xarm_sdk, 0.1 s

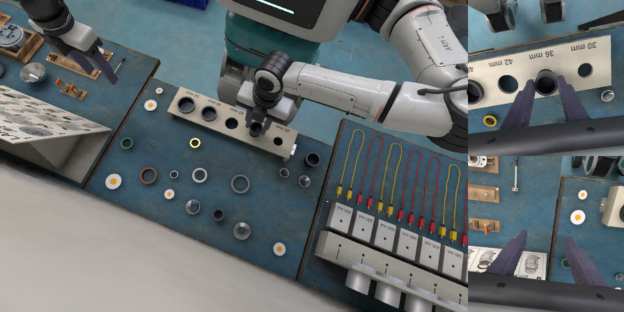R 380 -386 162, 0 0 -100, 0 100 0, 67. L 307 66 84, 1 0 -100, 1 100 0, 40. Base. Camera 600 97 720, -27 -8 -96, -41 91 4
right.set_servo_cartesian([380.2, -385.5, 162.1, -180.0, 0.0, 180.0])
right.set_gripper_position(444)
left.set_servo_cartesian([307.4, 66.0, 83.7, 180.0, 0.4, 179.7])
left.set_gripper_position(266)
base.move(0.0, 0.0, 0.0)

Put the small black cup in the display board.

right.set_servo_cartesian([380.2, -385.3, 161.9, -180.0, 0.0, 180.0])
left.set_servo_cartesian([307.5, 66.0, 78.7, 180.0, 0.4, 179.6])
left.set_gripper_position(226)
